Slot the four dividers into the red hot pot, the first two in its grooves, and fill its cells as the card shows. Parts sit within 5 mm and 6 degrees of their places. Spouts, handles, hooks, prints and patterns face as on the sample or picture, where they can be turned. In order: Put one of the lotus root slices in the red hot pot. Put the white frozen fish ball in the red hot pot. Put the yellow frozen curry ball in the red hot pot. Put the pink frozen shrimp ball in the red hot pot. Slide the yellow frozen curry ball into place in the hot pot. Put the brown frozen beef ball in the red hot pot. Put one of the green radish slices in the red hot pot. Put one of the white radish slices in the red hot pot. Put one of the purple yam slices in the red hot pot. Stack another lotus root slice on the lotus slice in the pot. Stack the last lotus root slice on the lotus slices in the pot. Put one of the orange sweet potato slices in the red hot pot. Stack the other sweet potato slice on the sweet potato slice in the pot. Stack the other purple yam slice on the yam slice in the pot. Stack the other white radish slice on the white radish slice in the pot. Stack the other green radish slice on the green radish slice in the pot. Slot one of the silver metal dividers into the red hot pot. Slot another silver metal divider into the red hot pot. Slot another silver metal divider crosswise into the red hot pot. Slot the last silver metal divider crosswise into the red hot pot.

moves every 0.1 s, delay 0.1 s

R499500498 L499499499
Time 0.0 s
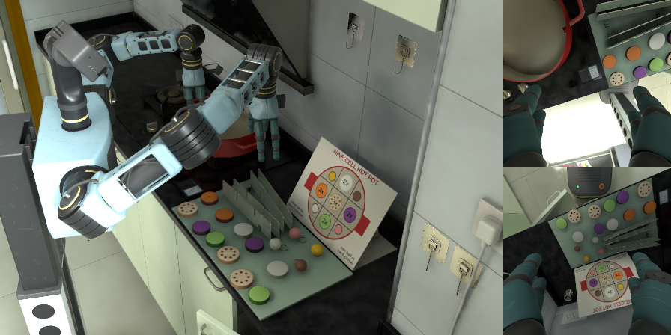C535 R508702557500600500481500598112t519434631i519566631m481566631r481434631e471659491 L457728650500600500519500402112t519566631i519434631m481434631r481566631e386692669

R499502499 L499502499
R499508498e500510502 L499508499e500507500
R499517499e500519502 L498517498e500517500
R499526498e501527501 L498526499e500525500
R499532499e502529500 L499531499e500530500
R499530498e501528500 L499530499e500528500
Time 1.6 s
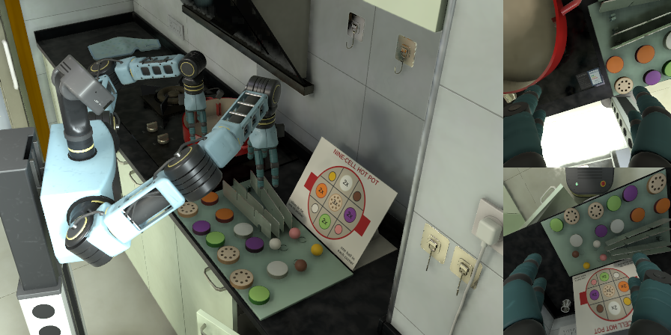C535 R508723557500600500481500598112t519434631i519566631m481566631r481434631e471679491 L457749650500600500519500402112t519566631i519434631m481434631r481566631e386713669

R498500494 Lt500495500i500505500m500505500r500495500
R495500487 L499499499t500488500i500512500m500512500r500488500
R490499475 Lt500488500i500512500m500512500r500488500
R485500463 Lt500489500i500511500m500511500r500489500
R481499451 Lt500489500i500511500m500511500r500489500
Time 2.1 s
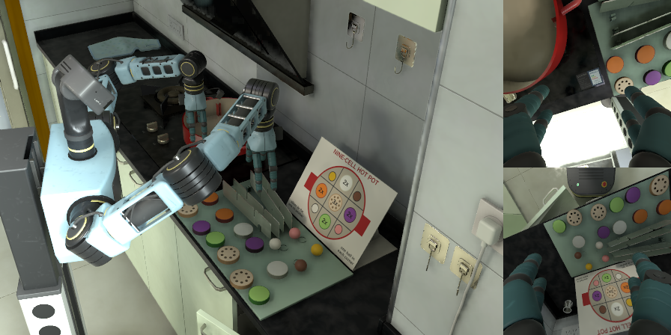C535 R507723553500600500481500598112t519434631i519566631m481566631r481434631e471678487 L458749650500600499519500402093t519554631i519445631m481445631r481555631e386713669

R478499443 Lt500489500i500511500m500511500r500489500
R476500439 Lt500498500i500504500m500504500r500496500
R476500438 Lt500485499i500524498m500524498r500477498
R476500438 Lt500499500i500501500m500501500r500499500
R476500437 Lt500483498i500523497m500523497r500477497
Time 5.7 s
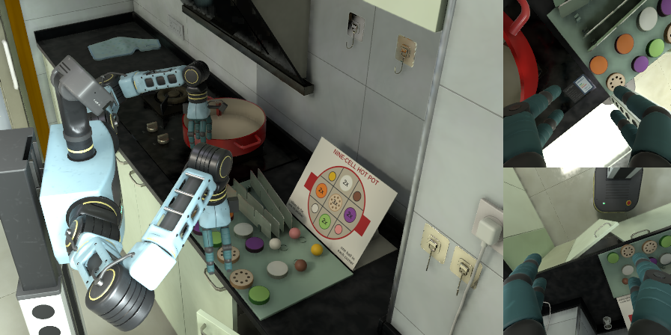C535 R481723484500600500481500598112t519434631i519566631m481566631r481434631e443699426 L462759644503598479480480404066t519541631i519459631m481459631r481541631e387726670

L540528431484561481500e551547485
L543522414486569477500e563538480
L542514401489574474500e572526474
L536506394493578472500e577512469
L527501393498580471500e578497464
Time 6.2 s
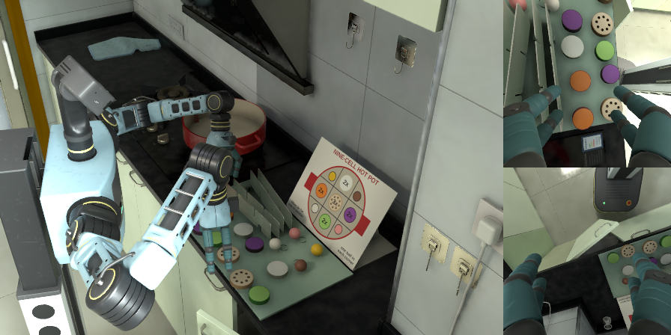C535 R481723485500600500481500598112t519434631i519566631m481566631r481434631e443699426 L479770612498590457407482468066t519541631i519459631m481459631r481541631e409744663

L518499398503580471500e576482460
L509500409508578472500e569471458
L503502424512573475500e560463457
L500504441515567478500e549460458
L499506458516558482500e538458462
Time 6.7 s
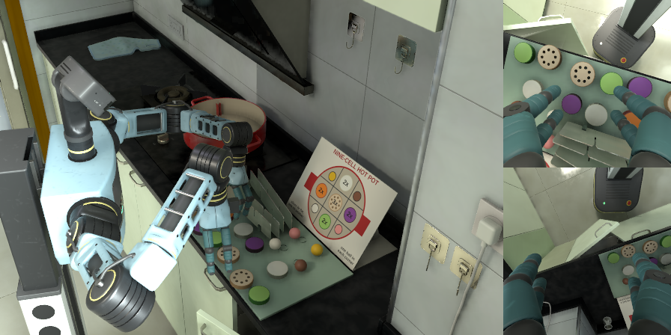C535 R481723484500600500481500598112t519434631i519566631m481566631r481434631e443699426 L486771572491596473433514573066t519541631i519459631m481459631r481541631e441737646

L500507472516548486500e528462467
L501506483514537490500e519469474
L501504491511526493500e513478479
L501502496507515495500
hold
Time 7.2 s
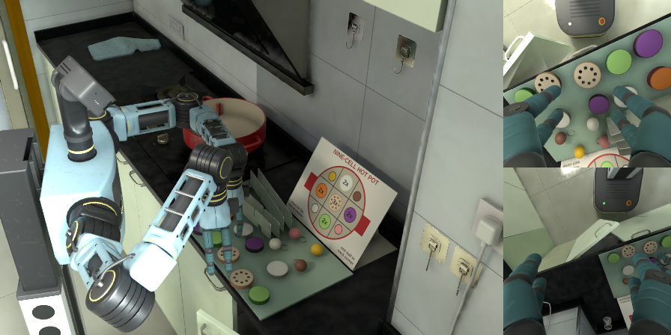C535 R481723484500600500481500598112t519434631i519566631m481566631r481434631e443699426 L487774563499600498490501599066t519541631i519459631m481459631r481541631e453722633

L499500501501502499500
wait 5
L499499501
hold
L499499502
hold
hold
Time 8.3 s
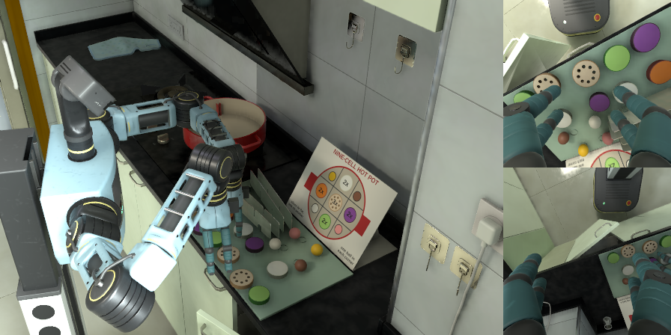C535 R481723484500600500481500598112t519434631i519566631m481566631r481434631e443699426 L487774563500600500494500600066t519541631i519459631m481459631r481541631e454721632

hold
hold
B500502493
B501507479
B501513461
B502518446
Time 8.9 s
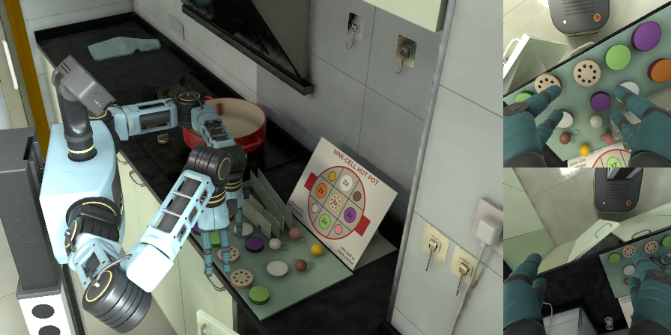C535 R480723483500600500483500599112t519434631i519566631m481566631r481434631e440699426 L488774561500600500496500600066t519541631i519459631m481459631r481541631e456721631

B503522436
B503523431
B503523431
B503521436
B502518446
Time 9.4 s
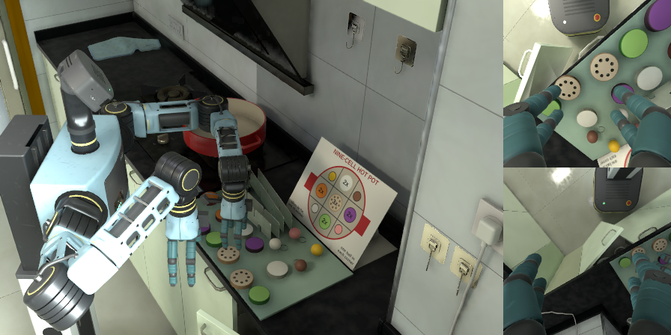C535 R465723475500600500505500600112t519434631i519566631m481566631r481434631e413699427 L490774549500600500518500598066t519541631i519459631m481459631r481541631e474721624

B501513460
B501507477
hold
hold
hold
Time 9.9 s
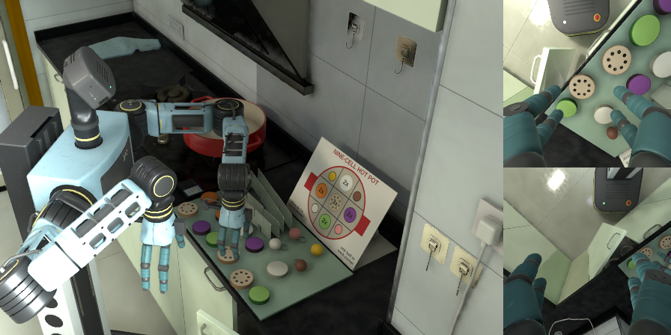C535 R455723471500600500518500598112t519434631i519566631m481566631r481434631e398699431 L490774542500600500531500595066t519541631i519459631m481459631r481541631e484721618

hold
hold
hold
hold
hold
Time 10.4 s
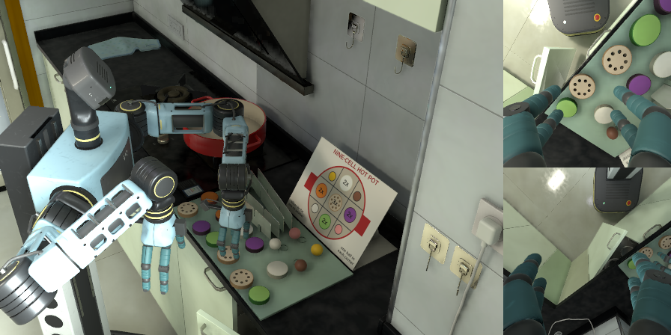C535 R456723471500600500518500598112t519434631i519566631m481566631r481434631e399699431 L490774542500600500530500595066t519541631i519459631m481459631r481541631e484721618

L501503499
L503508497
L506518494
L509526490
L509533490
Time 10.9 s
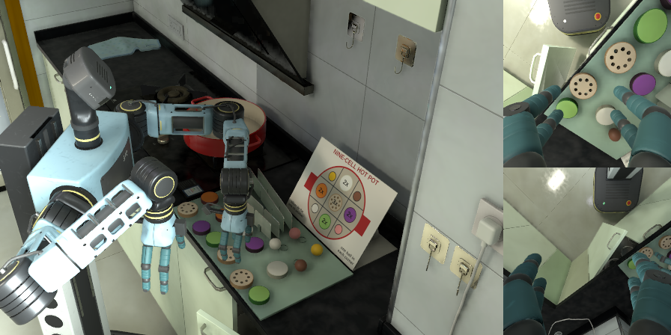C535 R455723471500600500518500598112t519434631i519566631m481566631r481434631e399699431 L491777541500600500530500595066t519541631i519459631m481459631r481541631e484722617

L507534492
L504529495
L501520499
L500511500
L499504501
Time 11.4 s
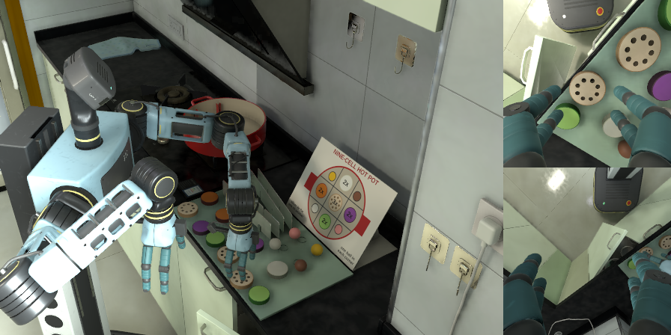C535 R456723471500600500518500598112t519434631i519566631m481566631r481434631e399699431 L494789538500600501530500595066t519541631i519459631m481459631r481541631e484728613

hold
hold
L499504501
L499510501
L498519502
L498526502
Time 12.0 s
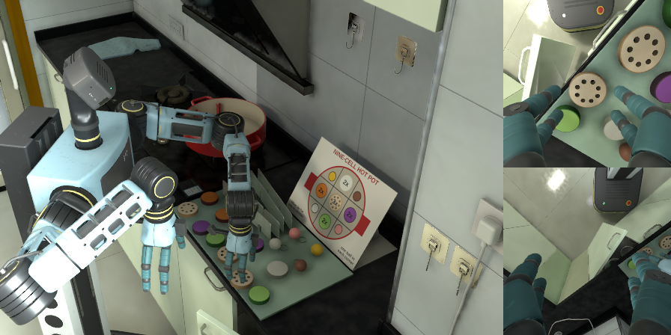C535 R456723471500600500518500598112t519434631i519566631m481566631r481434631e399699431 L494791537500600500530500595066t519541631i519459631m481459631r481541631e483730613

L498525502
L499519501
L499511501
hold
hold
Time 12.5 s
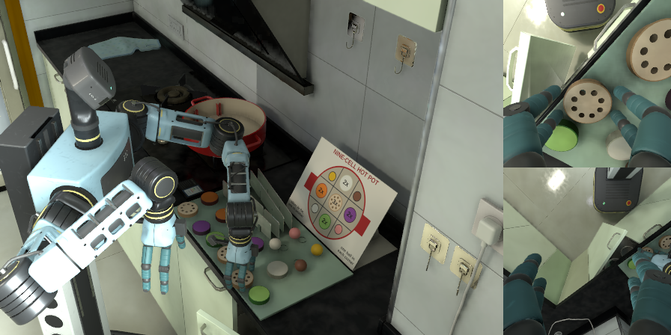C535 R456723471500600500518500598112t519434631i519566631m481566631r481434631e399699431 L493800538500600500530500595066t519541631i519459631m481459631r481541631e483734612

Lt500495500i500505500m500505500r500495500
hold
Lt500495500
Lt500495500i500505500m500505500r500495500
Lt500495500i500505500m500505500r500495500
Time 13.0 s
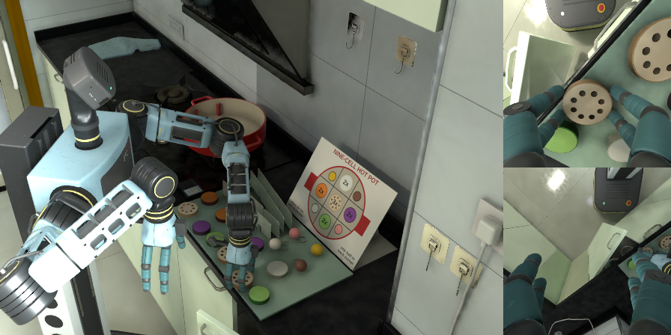C535 R456723471500600500518500598112t519434631i519566631m481566631r481434631e399699431 L494801538500600500530500595055t519535631i519464631m481464631r481536631e483734613

Lt500495500i500505500m500501500r500495500
Lt500499500i500502500m500502500r500498500
Lt500498499i500504499m500504499r500497499
L499498501m500505499
L499494501e501494500
L499487502i500502500m500503500
L499478504500499500500
L499471509i500502500
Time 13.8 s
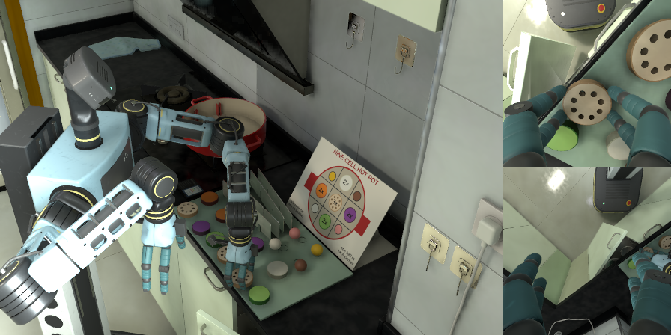C535 R456723471500600500518500598112t519434631i519566631m481566631r481434631e399699431 L493799538500600500530500595051t519533631i519466631m481465631r481535631e483733613

L499468523500497500500
L500469540500496500500
L500473554500496500500
L500477563500496500500
L499480566500496500500e483488562
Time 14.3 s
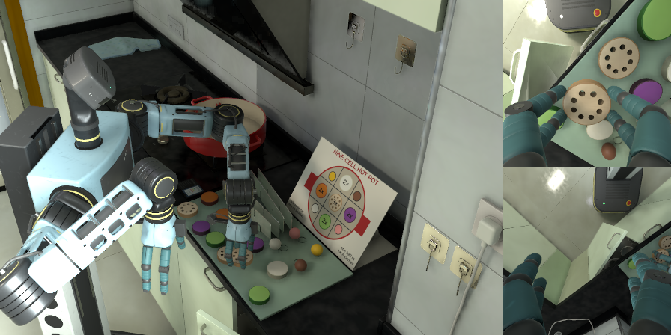C535 R456723471500600501518499598112t519434631i519566631m481566631r481434631e399699431 L493788546500600500527500596051t519533631i519466631m481465631r481535631e483727625

L499481567500495501500e478488560
L499482567501494501500e473487559
L499482568501494501500
L499482568501494501500
L498482567501494501500
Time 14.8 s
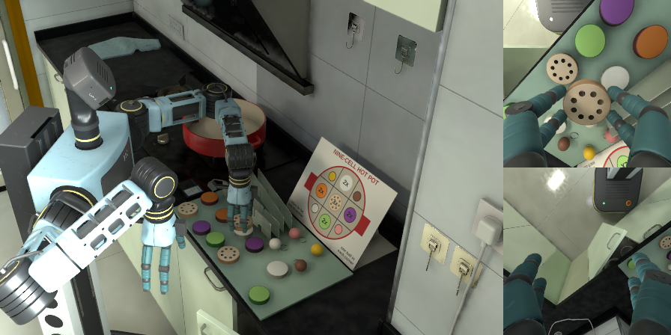C535 R456723471500600501518499598112t519434631i519566631m481566631r481434631e399699431 L493779576501600499519501598051t519533631i519466631m481465631r481534631e473722651

L498482567501494500500
L498483567501494500500
L497482567501494500500
L496482567501494501500
L495482567501494501500
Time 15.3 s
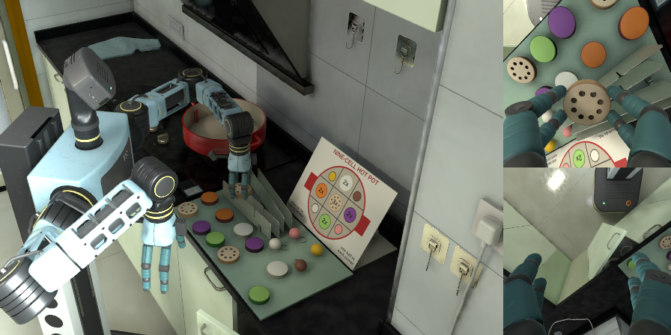C535 R456723471500600500518500598112t519434631i519566631m481566631r481434631e399699431 L493772604501600499511501599051t519533631i519466631m481465631r481534631e453720670

L494482567501493501500
L492482567501492500500
L491483567501492500500
L489484567501492500500
L487486567501492500500
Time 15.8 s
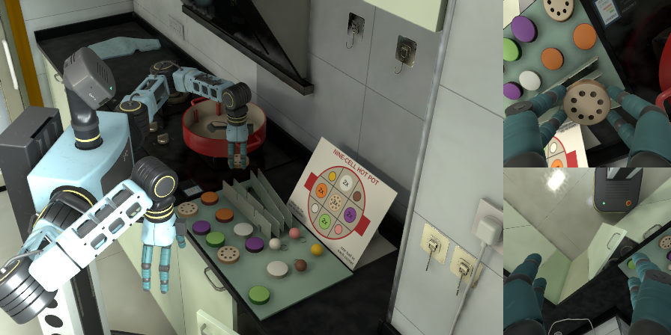C535 R456723471500600500518500598112t519434631i519566631m481566631r481434631e399699431 L490764632500600499501501600050t519533631i519466631m481465631r481534631e430719680

L486488567501492500500e460502504
L486491568501493501500e463503502
L486494568501494501500e468503501
L485497568501494501500e472502499
L485499568501494500500e476502497
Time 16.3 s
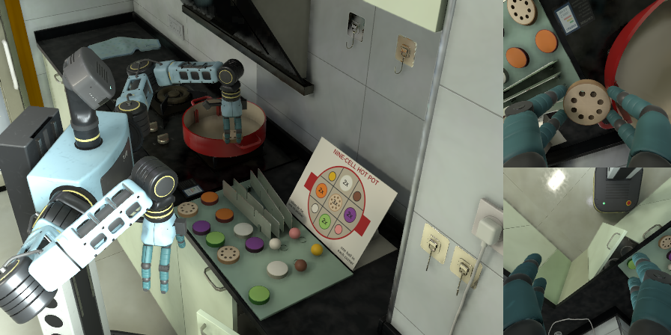C535 R456723471500600500518500598112t519434631i519566631m481566631r481434631e399699431 L485759661500600499490501599050t519533631i519466631m481465631r481534631e413719681

L485500568501495500500e481502498
L485500568501495500500e487501498
L485500567501495500500e492500499
L486500562502496500500e496499500
L488500555502496500500e500499500
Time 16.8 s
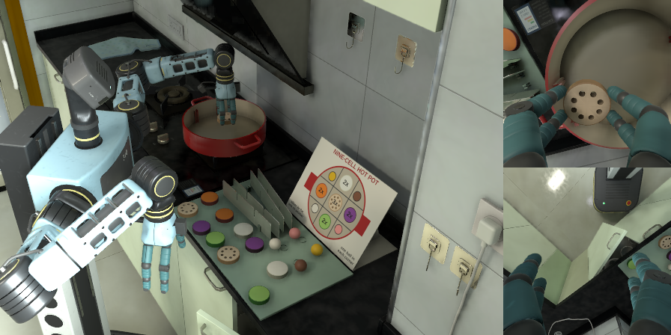C535 R456723471500600500518500598112t519434631i519566631m481566631r481434631e399699431 L479759689500600498482502598050t519533631i519466631m481465631r481534631e405720680

L490499542
L493499528
L495499515
hold
hold
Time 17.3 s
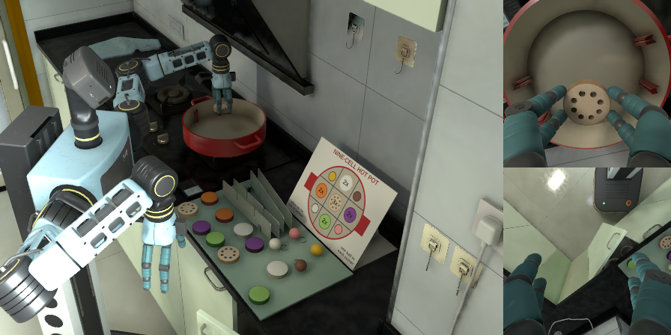C535 R456723472500600500518500598112t519434631i519566631m481566631r481434631e399699431 L476759706500600499479501598050t519533631i519466631m481465631r481534631e405719681

hold
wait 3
L499499498
hold
hold
hold
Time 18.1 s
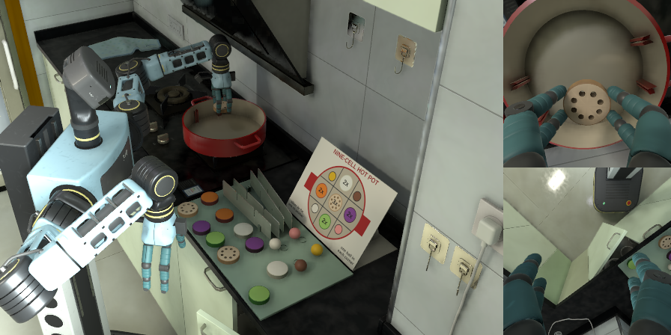C535 R456723471500600500518500598112t519434631i519566631m481566631r481434631e399699431 L476759706500600500479500598050t519533631i519466631m481465631r481534631e405719680

L499504499
L500511498
L501523496
L502534495
L502544495
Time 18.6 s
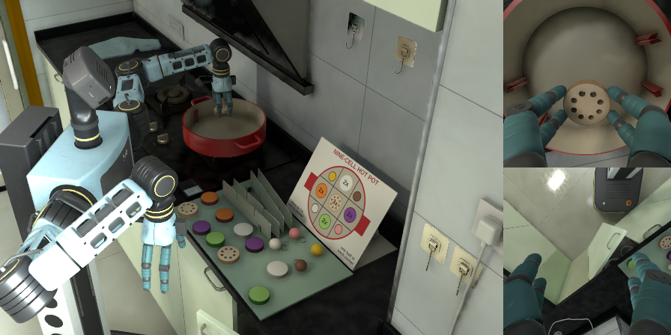C535 R456723471500600500518500598112t519434631i519566631m481566631r481434631e399699431 L476764705500600500479500598050t519533631i519466631m481465631r481534631e405719680

L502548496
L501542497
L500532498
L499522499e502504500
L498514499t500499500r500498500e501506500
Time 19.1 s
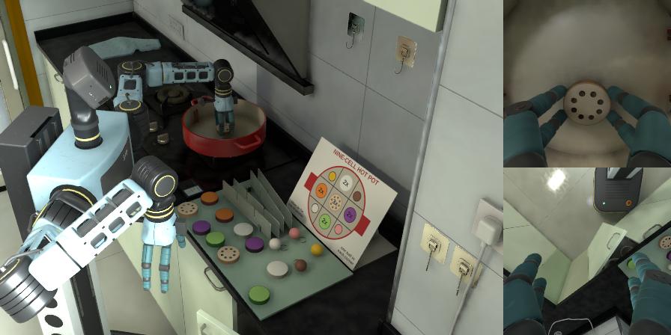C535 R456723472500600500518500598112t519434631i519566631m481566631r481434631e399699431 L477781704500600500479500598050t519533631i519466631m481465631r481534631e405720680

L498507500t500499500i500501500m500501500r500499500e500505500
Lt500501500i500499500m500499500r500501500e499500500
L499500500t500503500i500496500m500496500r500503500
Lt500506500i500494500m500494500r500506500
Lt500506500
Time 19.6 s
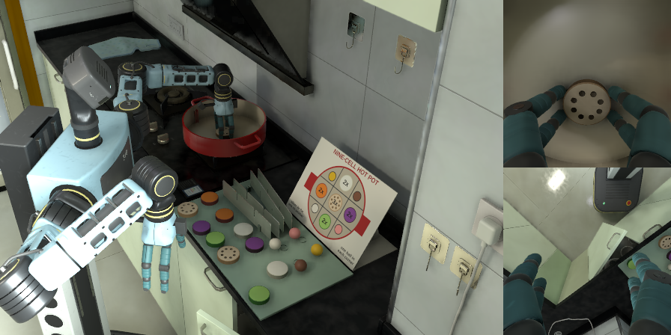C535 R456723471500600500518500598112t519434631i519566631m481566631r481434631e399699431 L477785704500600500479500598053t519534631i519465631m481464631r481535631e405721680

L499499499m500498500r500503500
hold
L499498499
L499494500
L499486500
L499473499500501500500
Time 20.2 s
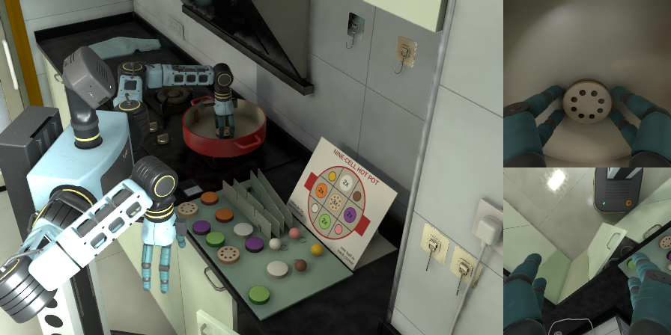C535 R456723471500600500518500598112t519434631i519566631m481566631r481434631e399699431 L477785704500600500479500598063t519540631i519460631m481460631r481540631e405721680

L500461497500503500500
L502454489500505500500
L505454478500507500500t500494501i500505500m500505500r500495501
L510464463500509500500e507500502
L515476449500511500500t500495500i500505500m500505500r500495500e511501501
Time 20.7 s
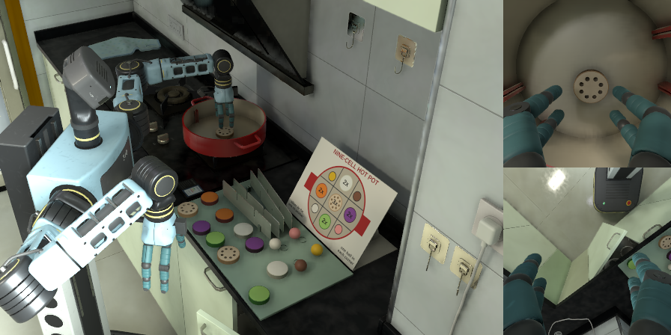C535 R456723472500600500518500598112t519434631i519566631m481566631r481434631e399699431 L478769701500600500484500599061t519539631i519461631m481461631r481539631e404719680

L519488440499511500500t500495500i500505500m500505500r500495500e515501502
L520494436499511500500i500505500m500505500r500495500e519500502
L520498434499512501500r500496500e523499503
L520500433499512500500e527499502
L520501433499512500500e532499500
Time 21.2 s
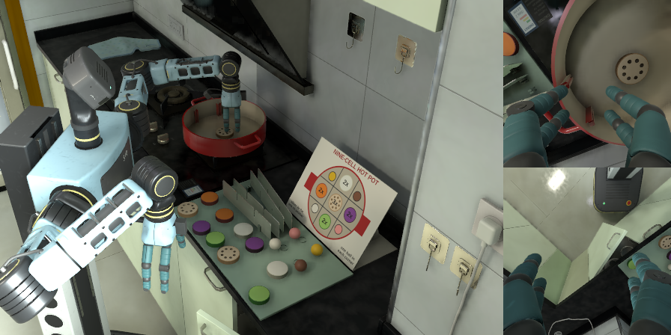C535 R456723471500600500518500598112t519434631i519566631m481566631r481434631e399699431 L486763678500600500499500600046t519531631i519468631m481468631r481532631e410719681

L519502433499512500500
L519502433499513500500
L519503433499514500500
L520505433499514500500
L520506434499513500500
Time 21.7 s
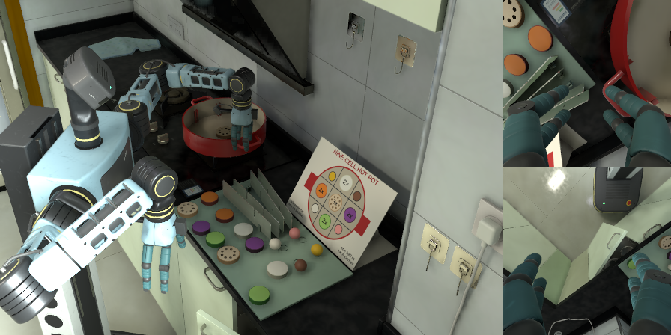C535 R456723471500600500518500598112t519434631i519566631m481566631r481434631e399699431 L495764650500600501518499598045t519531631i519469631m481469631r481531631e426719681

L520507434499513499500
L519508434499513499500
Re501500500 L519509434499513499500e552498474
L519509434499513500500
L520508434499513500500
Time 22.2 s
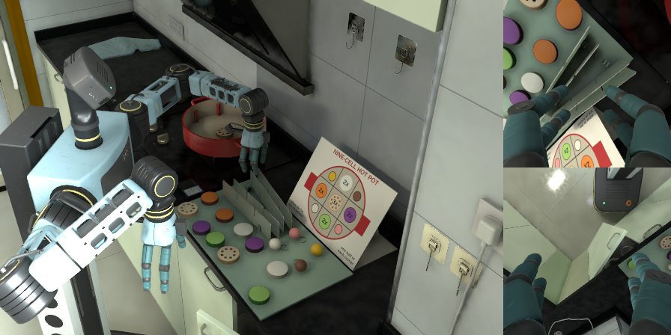C535 R456723471500600500518500598112t519434631i519566631m481566631r481434631e399699431 L504767622500600501536500593045t519531631i519469631m481469631r481531631e447719673

L520508434499513500500
L520509434499513499500
L519509434499512499500
L519510435499512499500
L519512436499511499500e535502446
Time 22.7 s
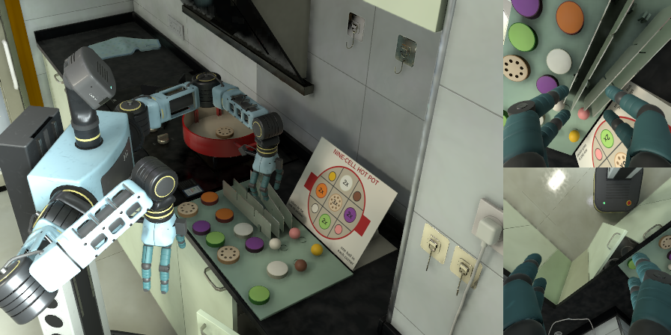C535 R456723471500600500518500598112t519434631i519566631m481566631r481434631e399699431 L512770597499600500552500586045t519531631i519469631m481469631r481531631e468719657

L518521440499512499500
L516532446500512499500
L511541460500511499500
L507545474499508499500
L503538488499506499500
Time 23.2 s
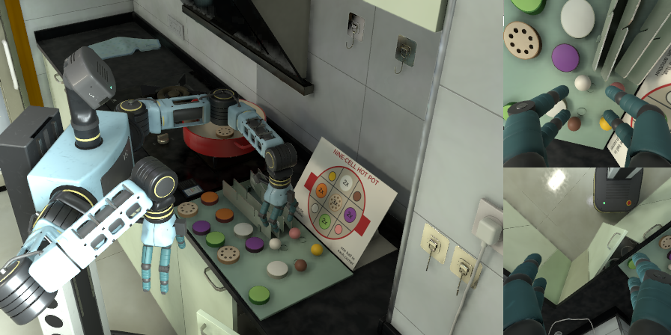C535 R456723471500600500518500598112t519434631i519566631m481566631r481434631e399699431 L521781570499600501567500575045t519531631i519469631m481469631r481531631e480723635

L501528496
L500515499
hold
hold
hold
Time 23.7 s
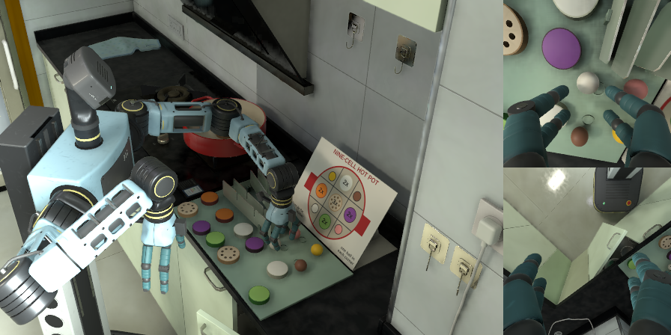C535 R456723471500600500518500598112t519434631i519566631m481566631r481434631e399699431 L522792567499600500570500571045t519531631i519469631m481469631r481531631e481728631

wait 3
L500500503
hold
hold
L499499501
hold
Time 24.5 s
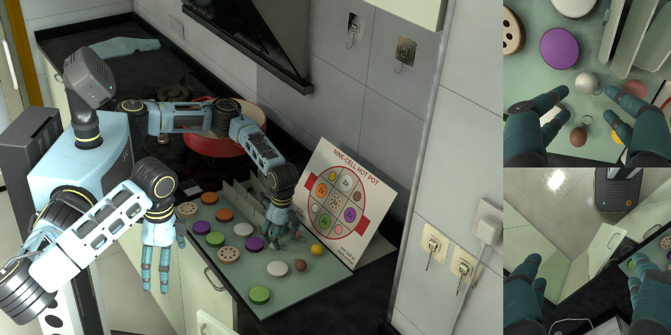C535 R456723471500600500518500598112t519434631i519566631m481566631r481434631e399699431 L522792567500600500570500571045t519531631i519469631m481469631r481531631e481728632

hold
L499502501
L498506501
L498513501
L498517500
L498517500
L499513500
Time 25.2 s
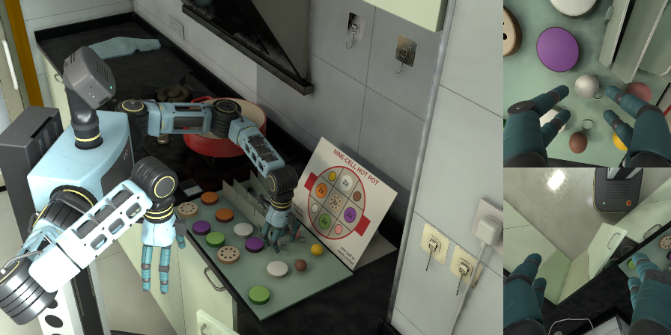C535 R456723471500600500518500598112t519434631i519566631m481566631r481434631e399699431 L522796567500600500570500571045t519531631i519469631m481469631r481531631e481729631

L499507501
hold
hold
Lt500495500i500505500m500505500r500495500
hold
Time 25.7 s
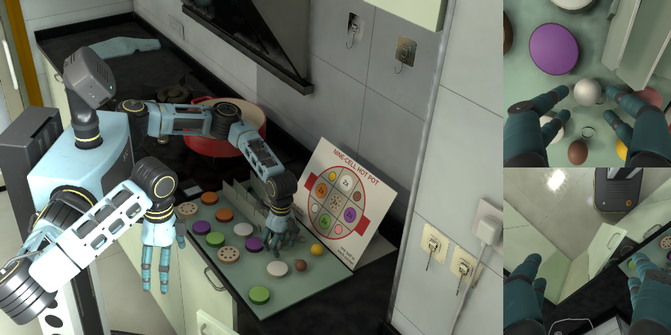C535 R456723471500600500518500598112t519434631i519566631m481566631r481434631e399699431 L521799567500600500570500571045t519530631i519469631m481469631r481531631e481731631

Lt500495500i500505500m500506500r500494500
Lt500498500m500503500r500498500
Lt500497499i500504499m500504499r500496499
Lt500497500i500503500m500503500r500497500
Lt500497499i500504499m500504499r500496499
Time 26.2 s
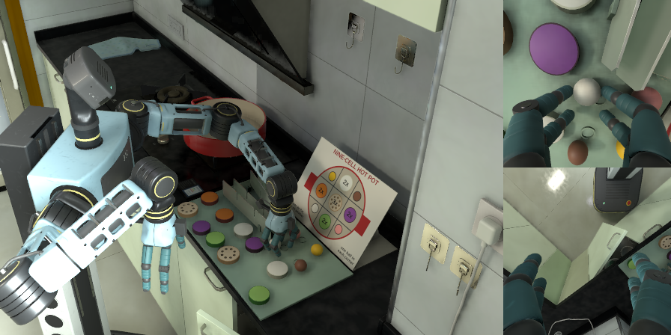C535 R456723471500600500518500598112t519434631i519566631m481566631r481434631e399699431 L521799567500600500570500571034t519525631i519475631m481475631r481525631e481731631

hold
L499498501i500505499m500503499r500497499
L499493501
L499485501i500504499e501492501
L499471502t500497500e501484504
